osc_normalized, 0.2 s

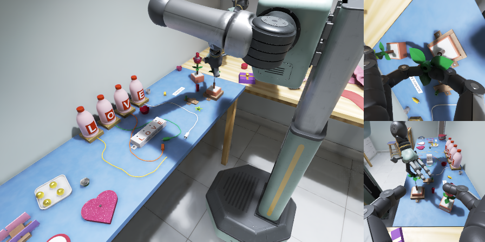R 432 -425 1114, 5 97 -25, 100 -5 1, 60, tips 0 -40 137, 23 102 129, 0 38 139, -23 103 129. L 390 -179 937, 22 -42 -88, -66 60 -45, 6, tips 0 15 128, 23 -88 140, 0 -9 130, -23 -87 141. Base. Camera -28 801 1492, 42 -63 -65, -85 -52 -4

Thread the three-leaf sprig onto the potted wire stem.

[0.002, -0.002, -0.002, 0.000, 0.000, 0.000, 0.05, 0.000, 0.000, 0.000, 0.000, 0.000, 0.000, 0.000, 0.000, 0.000, 0.000, 0.000, 0.000, -0.004, -0.001, 0.022, 0.000, 0.000, 0.000, 1.00, 0.000, 0.000, 0.000, 0.000, 0.000, 0.000, 0.000, 0.000, 0.000, 0.000, 0.000, 0.000, 0.000, 0.000, 0.000]
